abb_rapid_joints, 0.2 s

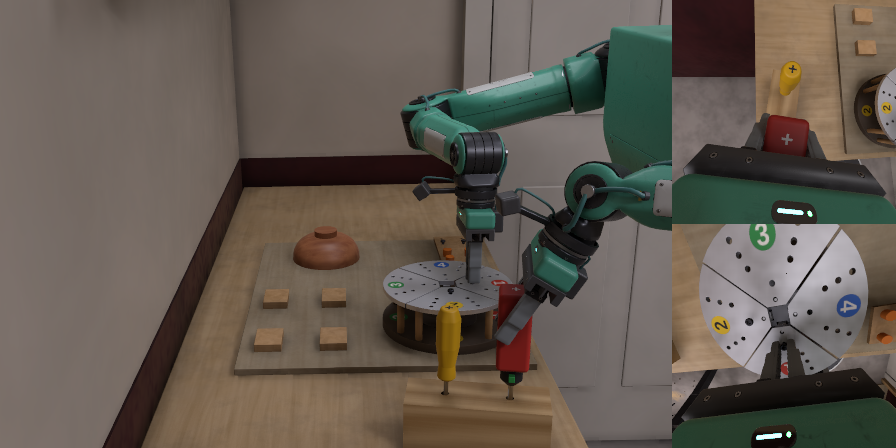R joints 75 14 -87 110 -106 90 -81, 440 65 105, 2 9 -100, -6 -99 -9, 10. L joints 118 92 -124 132 71 -60 30, 476 403 176, 48 -12 -87, -25 -97 0, 42. Torso joints 692. Base. Camera 743 1322 635, -5 -95 -32, -100 6 -2
T_ROB_R: MoveAbsJ [74.7,13.6,-86.9,110.3,-106.1,89.7,-80.7], vmax, fine, tool0;
T_ROB_R: g_MoveTo 9.8;
T_ROB_L: MoveAbsJ [118.2,91.8,-123.8,131.8,70.7,-60.0,30.0], vmax, fine, tool0;
T_ROB_L: g_MoveTo 41.9;
Set_torso [692.3];
Set_base [0.0,0.0,0.0];

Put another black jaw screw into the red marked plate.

T_ROB_R: MoveAbsJ [74.8,13.5,-86.9,110.2,-106.0,89.8,-80.7], vmax, fine, tool0;
T_ROB_R: g_MoveTo 21.4;
T_ROB_L: MoveAbsJ [118.2,91.9,-123.8,131.8,70.9,-59.9,29.9], vmax, fine, tool0;
T_ROB_L: g_MoveTo 31.6;
Set_base [0.0,0.1,0.0];
